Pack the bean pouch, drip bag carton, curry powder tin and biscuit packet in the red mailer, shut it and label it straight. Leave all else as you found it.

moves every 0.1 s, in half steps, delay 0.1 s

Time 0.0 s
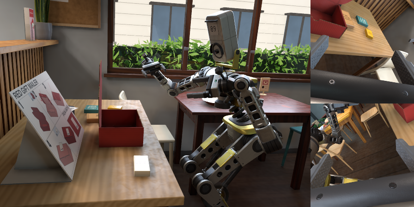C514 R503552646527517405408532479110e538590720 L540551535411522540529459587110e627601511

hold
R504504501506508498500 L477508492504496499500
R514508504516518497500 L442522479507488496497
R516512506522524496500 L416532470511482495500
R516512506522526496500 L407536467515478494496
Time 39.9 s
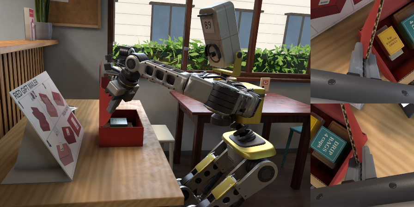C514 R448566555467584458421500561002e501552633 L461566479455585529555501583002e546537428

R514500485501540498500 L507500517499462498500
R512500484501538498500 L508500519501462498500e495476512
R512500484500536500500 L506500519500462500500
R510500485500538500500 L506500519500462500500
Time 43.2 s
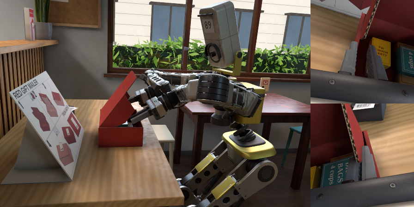C514 R462577547408538488489504599002e498556624 L480579492415550482478497597018e541533434

L524498474504506470500
L514494454503512468500
L505490438504516470500
L499480438502522472503e580510460
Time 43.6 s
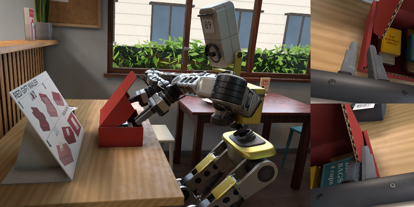C514 R462577547408538488489504599002e498556624 L485578486428568488483499599018e551532428

L485456454499526482500e556498477
L470432475493530492514e524488495
L463420488489532497500e504480505
L462420492489534497514
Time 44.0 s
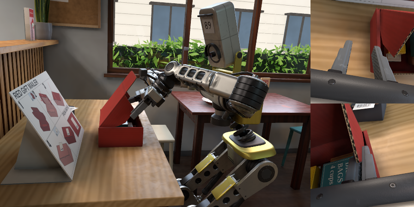C514 R462577547408538488489504599002e498556624 L480567477435576500503502600035e563532422

L464424498489536497500
L466430499489536497513
L466434506489536497500
L467438510489536497512
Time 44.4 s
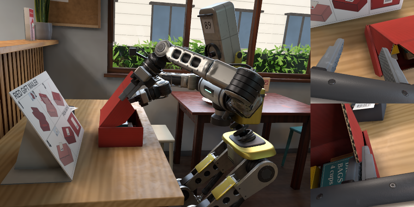C514 R462577547408538488489504599002e498556624 L473550477438578511528510595062e560528425

L467444516491536496500
L468450520491536498512
L469456530491536498500
L471460536491536496511
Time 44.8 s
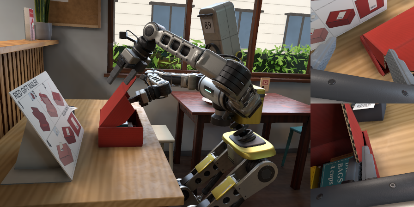C514 R462577547408538488489504599002e498556624 L466539480444580521553515583086e552523430

L473468543491536496500
L475476551491536498511e460480547
L479484556491536498500
L484488559491536498500
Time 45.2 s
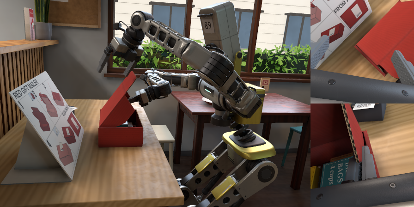C514 R462577547408538488489504599002e498556624 L461532491453583529574518565108e543519440

L486494560493536498500
L491498563493536496500
L494504564493536496500
L496510566493536498500
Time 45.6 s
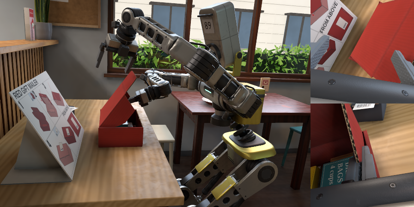C514 R462577547408538488489504599002e498556624 L458531504465587536589519541108e534517451

L499512567493536498500
L503514566493532498500
L515522544496520495500
L528530517501506489500
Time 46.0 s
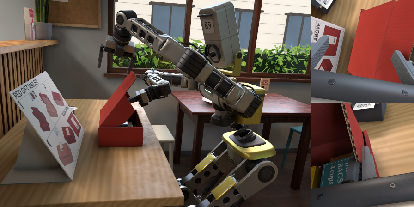C514 R462577547408538488489504599002e498556624 L459534518476589539597519517108e527518463

L532534503502500487500
L530538504502500485500
L526542505504500484500
L522546504503500482503
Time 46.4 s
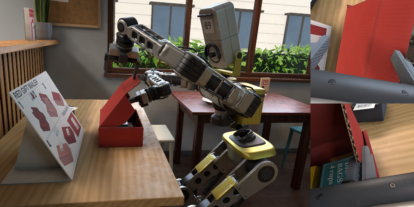C514 R462578547408536488489504599002e498556624 L465541519485590540598509517107e527521460

L516548504503500480500
L511550503503500480500
L506550500503500480500
L502550499503502480500e486520508
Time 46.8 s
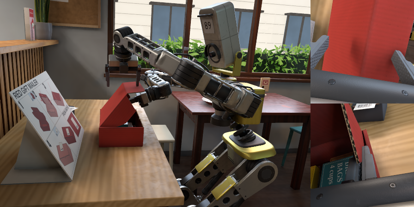C514 R462578547408536488489504599002e498556624 L468551520497590543598495517109e525525458

L498552501503502480500
L494552500501500481481
L494552500502500479500
L493546498505498480500
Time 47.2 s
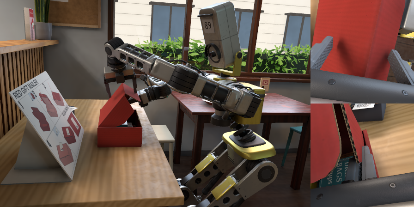C514 R462578547408538489490504599002e498556624 L467560520512589545597479516091e522530461

L496532499502500487500
L498520499498500494500
L500518500
L502516499497500497497
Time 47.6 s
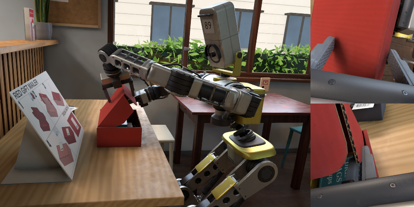C514 R462578547408538489490504599002e498556624 L467563520518587547595472515091e520534464

L502516499499500496496
R500498500500500500516 L502514499499500496490
L502514501499500496500
R500502500 L502510501499500496508
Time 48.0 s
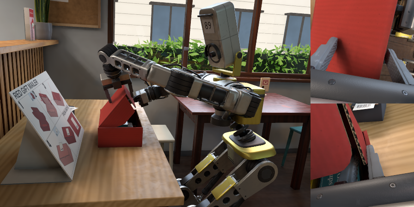C514 R462577547408537489490504599018e498556624 L467564519518587546595473515082e520534463

hold
R502502499
R514502504500498494500e501484504
R529504508502498487500e504466505
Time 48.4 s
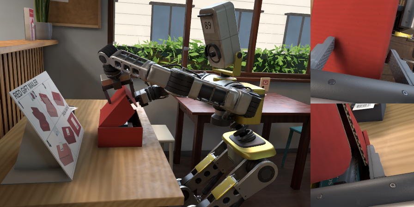C514 R462578547408538489489504599018e498556624 L467564519519587546595471515091e520534464

R538504510503500482500e502460499
R540506509504502478500e501462498
R536502510505500474500e504468501
R530502516504498472500
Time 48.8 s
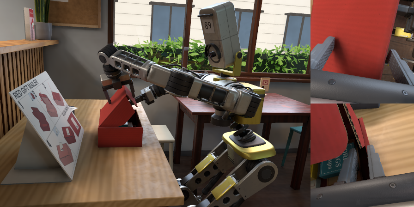C514 R471578549414550489490503599018e498548624 L467565519519587546595471515091e520534464

R514498533506494471500 L498506501
R498496549508490469500 L498508501498498501496
R484490559508484469500 L502516501497498511500
R477488565505480474500 L511526501495500524496
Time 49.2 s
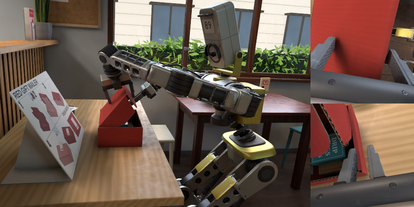C514 R473578557428569488485501599018e502545633 L467565519517587546595473516088e520534463

R482496574490486488500 L513532502495500533500
R486506581477498500500 L513534502493500533497
R485512586469504507500 L511534501493500533500
R481512585465504508503 L511534501494500531500
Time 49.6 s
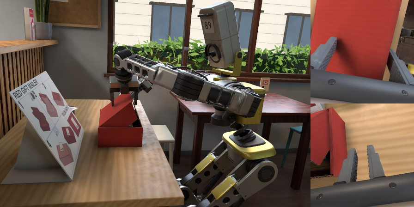C514 R469577573434571476478512597018e517549653 L470571520496591542599497517084e525534452

R477514584464504506500 L509532502495500526500
R473514579464504506500 L506530500496500522500
R467516572464504504500 L506526500498500515500
R459516568461504503500 L506524500498500509500
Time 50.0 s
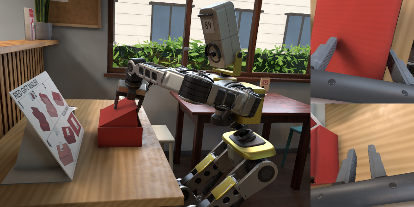C514 R464580590430559460480537591021e543554669 L472576521478589539597517517084e530535445

R448516559461504503500 L506522500
R440518551463504502503 L508522500499500496504
R431518535465504500500 L511520501500500487500
R423516522464506498500 L511516501502500479504
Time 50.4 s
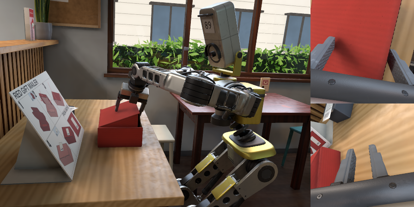C514 R453584603428545448481560578024e553554671 L474579521476589539597519516090e531536443

R420516505463508496500 L513516500505500467500
R419516488463510496503 L511516501506500463500
R426510467465510494500 L509516502505500467500
R433506451465510494500e432516468 L504514501503500476500e488506516
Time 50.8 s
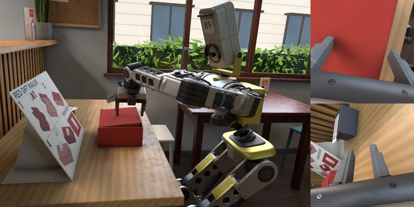C514 R435587602425532442488579560027e542558668 L475582521495591542599498516094e528538445

R444502437464512492500e432500466 L502512501502500485500
R454500428466514491503 L502504499500500492496
R465496423468514491500 L500482500
R469494424470514490500 L494456500499500498461
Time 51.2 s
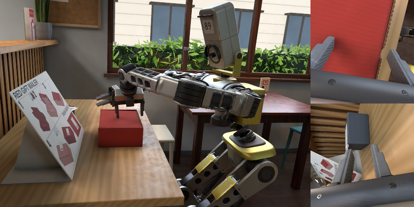C514 R424588589422522442497592538030e527559661 L476582521502590543598490516091e527539447

R473492422472516489500 L465440496499500504500
R478494417471516488500e439468441 L434442488499500511460
R482494409469518488500e438470431 L414444483498500513460
R485492404469520488500e441484426 L410446485498500515500
